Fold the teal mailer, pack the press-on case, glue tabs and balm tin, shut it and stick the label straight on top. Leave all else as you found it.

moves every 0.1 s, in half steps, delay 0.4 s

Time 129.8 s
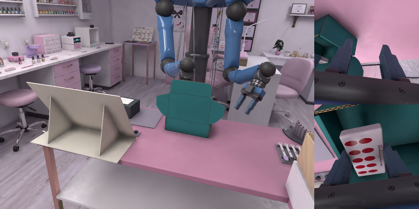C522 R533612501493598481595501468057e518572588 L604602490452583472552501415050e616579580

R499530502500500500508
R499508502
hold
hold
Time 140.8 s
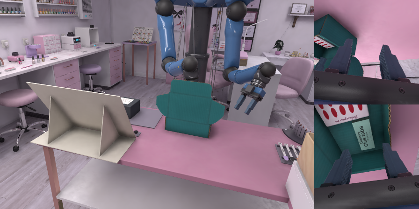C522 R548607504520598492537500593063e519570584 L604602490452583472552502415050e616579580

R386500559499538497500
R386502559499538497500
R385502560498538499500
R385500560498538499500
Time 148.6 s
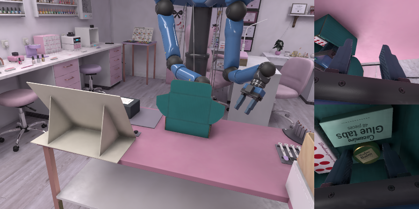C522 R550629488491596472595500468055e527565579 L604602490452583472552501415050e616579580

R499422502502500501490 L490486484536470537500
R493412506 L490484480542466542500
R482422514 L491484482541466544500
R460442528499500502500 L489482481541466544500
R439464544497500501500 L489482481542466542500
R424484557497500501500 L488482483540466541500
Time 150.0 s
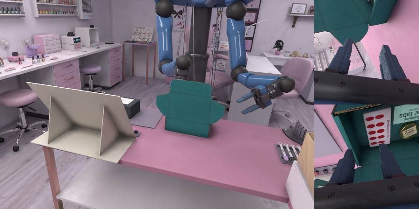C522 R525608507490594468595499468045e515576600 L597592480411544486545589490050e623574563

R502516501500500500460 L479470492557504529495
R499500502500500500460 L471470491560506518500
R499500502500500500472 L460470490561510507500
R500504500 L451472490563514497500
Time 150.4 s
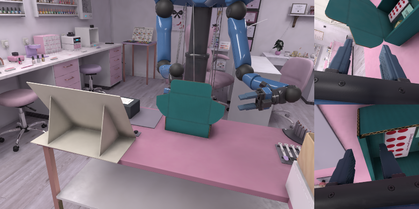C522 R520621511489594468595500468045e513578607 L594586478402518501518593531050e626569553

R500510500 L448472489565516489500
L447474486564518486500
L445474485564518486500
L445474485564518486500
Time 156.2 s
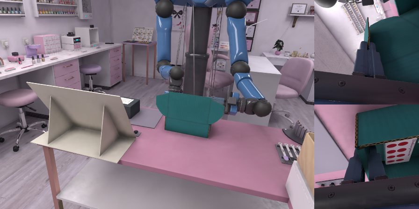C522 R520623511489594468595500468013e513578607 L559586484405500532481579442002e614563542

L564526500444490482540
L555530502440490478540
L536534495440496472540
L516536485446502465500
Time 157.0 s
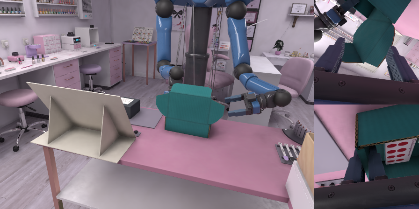C522 R520623511489594468595500468013e513578607 L582594481406529516497540409076e622569551

L464510516490502493500
L471502533
L478500547
L482500551501500503500
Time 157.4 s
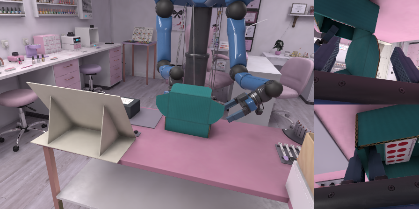C522 R520623511489594468595500468013e513578608 L578602477420560503499504400094e617571555

R500510500 L467504551
L453504542
L443502531
L435502520
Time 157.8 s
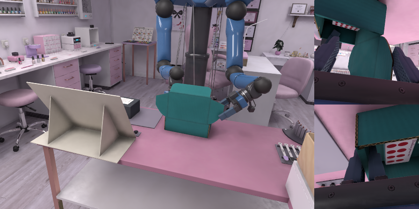C522 R520623511489594468594500467013e513578607 L572602484422562500499499400094e614574563

L437502508
L446500497
L465502494
hold
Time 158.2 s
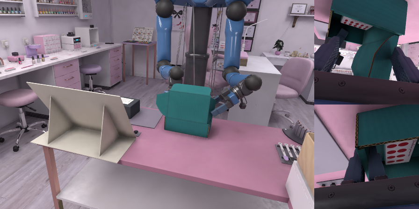C522 R520623511489594468594500467013e512578608 L564602492421562499500499400094e612577572

hold
hold
L530502503500504496500
L562504505500508491500
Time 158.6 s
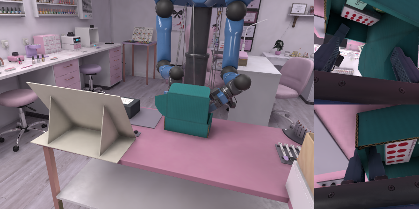C522 R520623511489594468594500467013e513578608 L553603493421562500499500400094e610577571

L572506497499516484500
L569510486499524475500
L554520479497528465500
R500510500500498500532 L534528479493528459500
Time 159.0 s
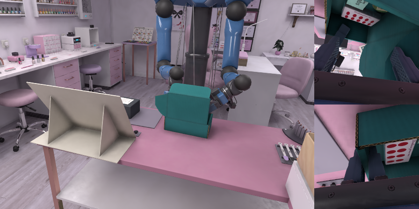C522 R520623511489594468594500467013e513578608 L556603493422563502498500400094e610577571

R500504500 L510536487493524459500
R500500500 L494542495492518465500
R500498500 L489542499493510477500
R500492500500498500539 L493538501497504488500
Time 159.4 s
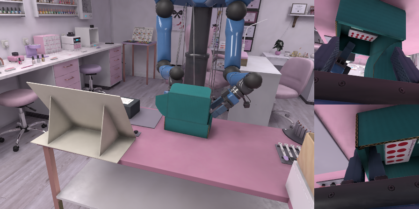C522 R520623511488594468594500467013e513578608 L570605491435575511482499402094e611575563

R500462500500498500500 L497524501498502495500
R498434499500494500540
R492436498496482500534
R483454499489468499500
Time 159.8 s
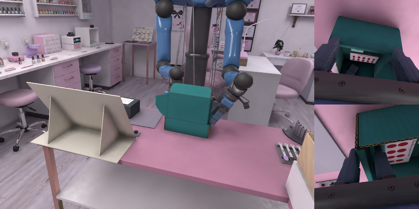C522 R520623511489594468595500468028e513579608 L570613490456589515469500405094e607573559

R473472501485452499500
R468482502481438498500
R467490504477434498500
R467492500475434497500
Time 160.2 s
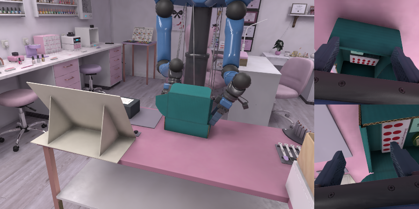C522 R519611511491593465597499474089e512578608 L570614490459590515468501405094e607573559

R469492494477434493500
R471492486476434491500
R475496477477436487500
R475496468477442483500
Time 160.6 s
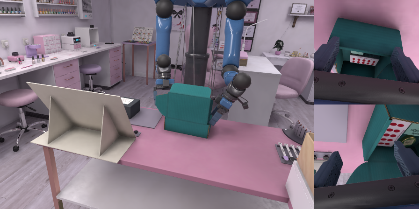C522 R513606513511587452598497517094e509580617 L570614490459590515468501405094e607573558

R475492455479454483500
R477488447485470486500
R487492463493486492500
R496500485498496499500
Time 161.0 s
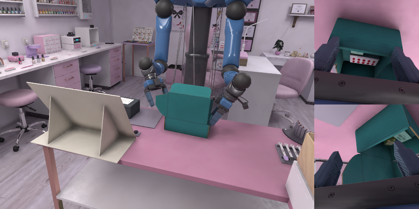C522 R507605511542576450578498563094e506579614 L570614490459590514468501405094e607573558

R502502496
hold
hold
hold
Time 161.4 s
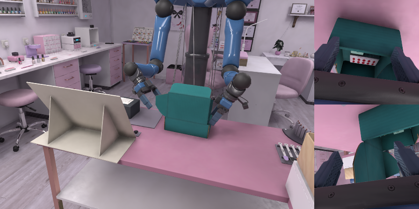C522 R502602502561564454560500580094e499576601 L570614490459590515468501405094e607573559

R501504494
R502506492
hold
R500504496
hold
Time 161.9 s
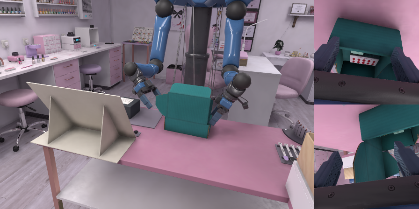C522 R502602502561565454560500580094e499576601 L570614490459590515468501405094e607573559

hold
R520502492499500497500
R542502491498500495500
R547500503498500495500
R541500517497500496500
R540502523
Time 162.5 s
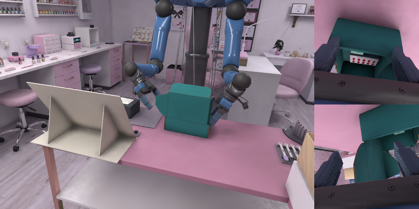C522 R502603502561565454560500580094e499576601 L570614490459590515468501405094e607573559

R551506524
R563508512 L495522502
R564506495
R561504484
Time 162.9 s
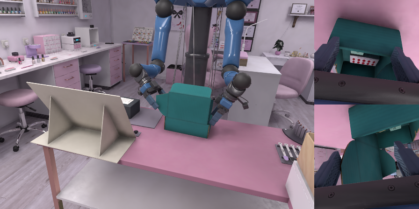C522 R510602503562562452561501580094e502578605 L570614490459590514468501405094e607573559

R557504474
R546502464
R535502464
R521502475
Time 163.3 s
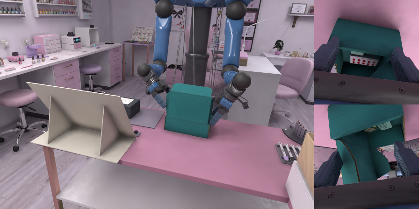C522 R521603507562561452561501579094e506579611 L570614489459590514468501405094e607573559

hold
hold
hold
R472496522504498502500
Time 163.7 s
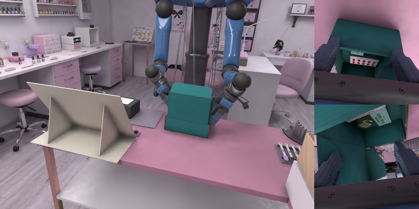C522 R531603501563562452561500580094e507578607 L570614489460590514468500405094e607573559

R443490550506498507460
R429478552505498518460
R429462542502498528460
R441440523493498543462
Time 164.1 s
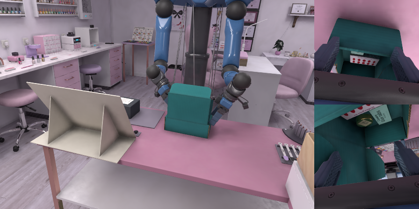C522 R532603501563562453560500580094e507578606 L570614489459590514468500405094e607573559

R456420504485496555500
R475406484486494562500
R491404467491496565500
R514410451500498560500
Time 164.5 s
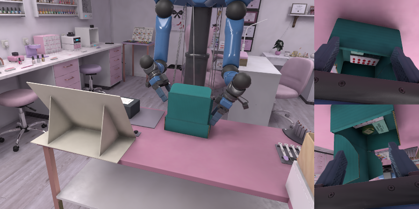C522 R517595512553572454558509581068e506579611 L570614489459590514468500405094e607573559

R535422439508500553500
R557448432513500542500
R573476431515500529500
R582492430515500520500
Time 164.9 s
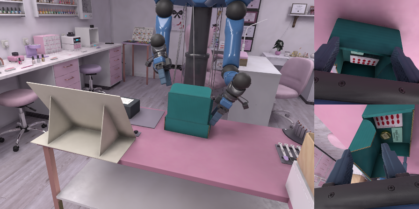C522 R513575508518584449544540580052e507577602 L570614489459590514468500405094e607573559

R580498434514500518500
R551500458508500511500
R517502484
hold
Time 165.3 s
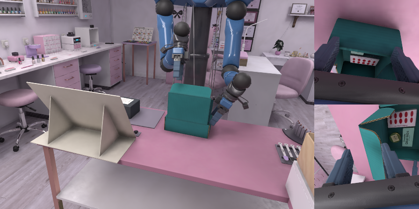C522 R527565494493590457532542585052e517567579 L570614489459590514468500405094e607573559

hold
hold
hold
R498502495
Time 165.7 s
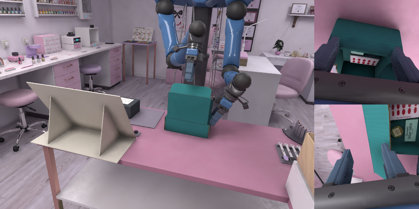C522 R536565487487592462529540587052e526560570 L570614489459590514468500405094e607573559

hold
hold
R498502495
hold
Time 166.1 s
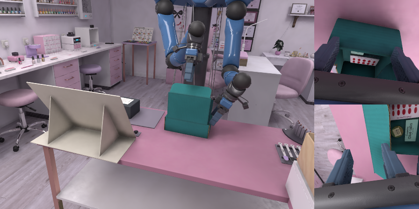C522 R536565487487592462529540587052e525560570 L570614489459590514468500405094e607573559

R500506496503500499500
R500526496508500497500
R500550496513500495500
R499560497516498494500
R499560497518498495500
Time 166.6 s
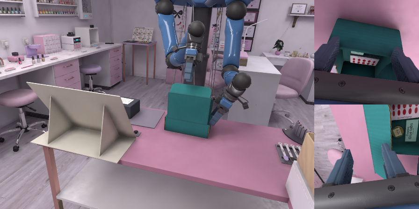C522 R535565487487592462529540587052e525560570 L570614489459590514468500405094e607573559

R499560497518500495500
R501558498516500494500
R507544517
R512530539503500499500
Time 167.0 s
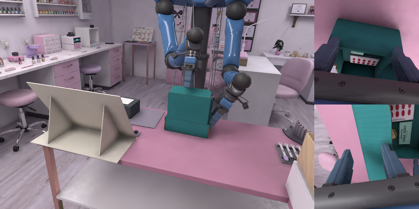C522 R536575487491595471530530591052e524560570 L570614489459590514468500405094e607573559

R515530547
R515534547
R513540542
R511546536
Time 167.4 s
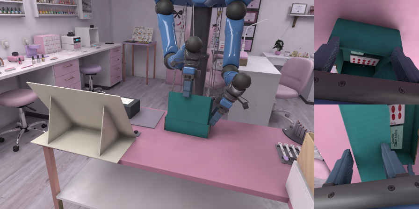C522 R537585490494598480531521593052e523561570 L570614489459590514468500405094e607573559

R510550529
R507552523
R505550513
R503544508502500501497
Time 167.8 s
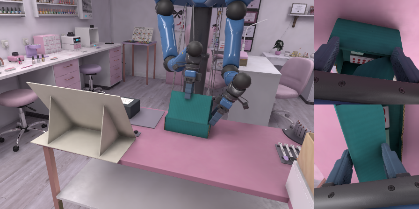C522 R540592500494598480531521593053e523567580 L570614489459590514468500405094e607573559

R501540507
R501538507503498499508
R503534508
R502534510
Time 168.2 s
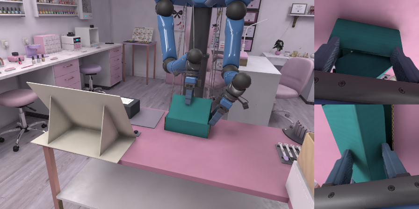C522 R542601505494598480531521593053e522571587 L570614489459590514468500405094e607573559

R505528518512500497500
R508524526520500494500
R508528526521500492500
R508530521518500495500
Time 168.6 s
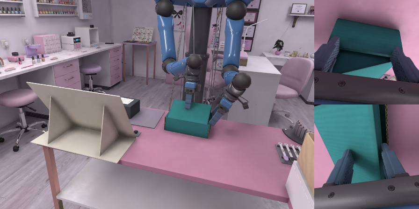C522 R543608508494598480531521593051e521573591 L570614489459590514468500405094e607573559

R504520511
R501508503504500500500
R501504498503500499500
R499504497
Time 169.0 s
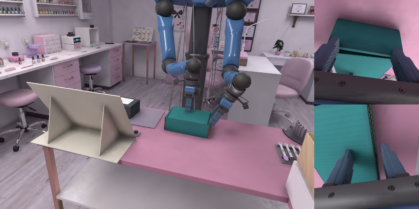C522 R544613513498600492531508595052e521573591 L570614489459590514468500405094e607573559

R499500497 L498516504
R497476496497500501500 L500490509500494500500
R492450498493500501524 L504462515500484500482
R468446507489500504500 L510454531499466502500
R439460516487500505500 L516468550498450504500
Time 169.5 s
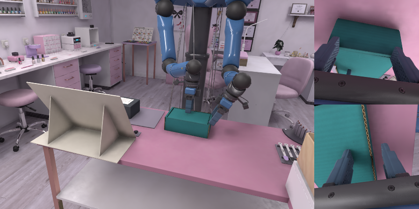C522 R545615514498600495531505595052e521573591 L570614489459590514468500405094e607573559

R407476524488498503500 L518484564499438506500
R381488527487498505500 L517492568498430508500
R370494527487498505500 L513500566498428508500
R367496528487498505500 L505506564498430508500
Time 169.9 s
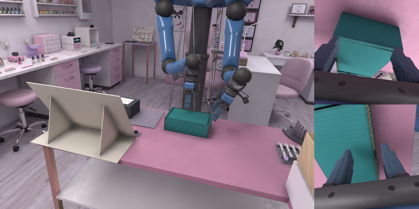C522 R542607514497599490531510594051e520574592 L571608493458590509481500402094e608575564

R367496528486500507500 L482516560498430508500
R370494527486500507500 L461526554497434507500
R382494526487498505500 L447532546495440506500
R390496523488500506500 L442536539495446506500
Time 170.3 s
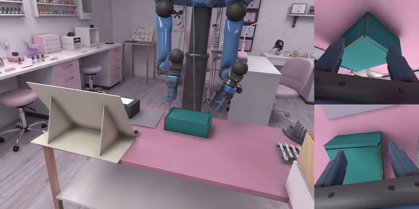C522 R518603520495598480529520593075e512578604 L575606507455588484531499405076e612580591

R387498524491500505500 L437540534496448505500
R378500528494500504500 L436540532496448505500
R372500532 L443538517496458505500
R368500535 L459534498496474505500
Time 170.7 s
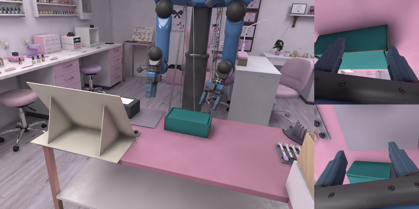C522 R490601526492595470528531591075e508580615 L568611519465585461573499432076e621578612

R369500538502500501500 L474528481498486504500
R369502538504500500500 L484528473
R370508536509500500500 L491520467
R370514536514500498500 L492508465
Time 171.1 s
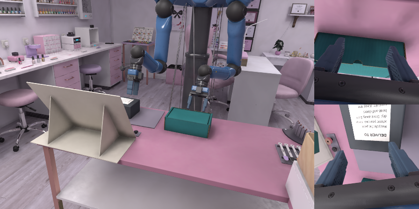C522 R464601533490593465527536589075e505580616 L555620525479582447593499463076e628578607

R375524534520502496500 L493502463
R383536533525502494500 L496500463
R403552527530500492500 L498500457
R429572519537500491500 L496500447
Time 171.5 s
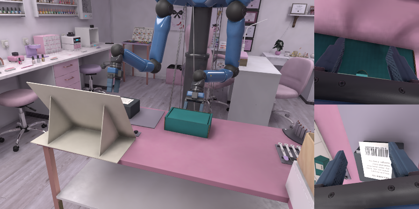C522 R436602541491594468527533591075e494578610 L551625519481582445595500468076e623579602

R459566512532500493500 L495500440
R483532503517500497500 L495500436
R498506499 L496498434
L496498434
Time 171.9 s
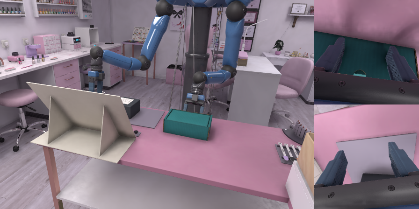C522 R411610549497599486528515595075e477571602 L549626511481582446595501468076e618580599

L496498434
L495498431
L493498435
L494500442
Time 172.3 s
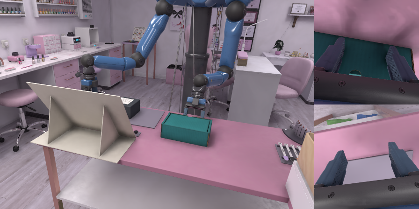C522 R405619550501600501529499596075e470566596 L548626497481582446595501468076e610580590

L498500453
L498498466
L505490489
L515476516500502500500
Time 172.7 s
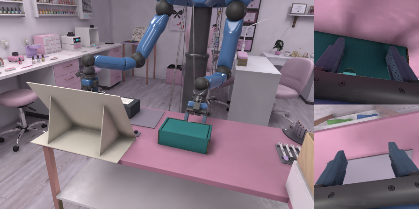C522 R406618550500600501529499596075e470566596 L547625482481582446595501468076e603578580

L527458526501506498474
L541442517501512498500
L551434504501516498500
L556428493501518498500
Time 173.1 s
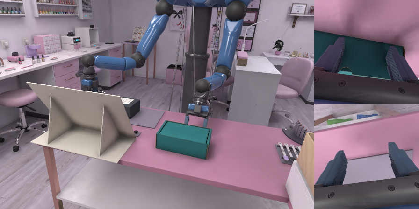C522 R406619550500600501529499596075e470566596 L547625475481582446595501468076e600577574

L561426484500520496460
L567430476498522495460
L573440468498526495461
L580448458498530495500
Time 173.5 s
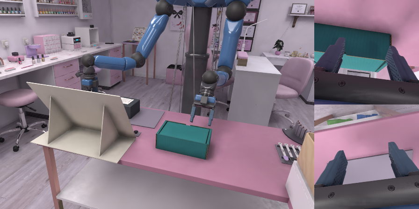C522 R406618550500600500529499596075e470566596 L555613478478582448592500460068e605578579

L583454451497532492500
L585460447495532491500
L566470458496524494500
L534484481
